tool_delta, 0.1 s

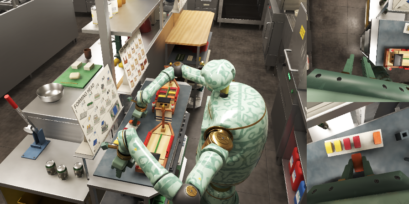R -128 1084 1357, -28 96 10, 34 0 94, 26. L -153 904 805, -23 97 11, 42 0 91, 24. Base. Camera 2081, -1 57 82, 100 2 0

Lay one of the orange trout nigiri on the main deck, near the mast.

R462459469501497496498 L500500500 B500500500
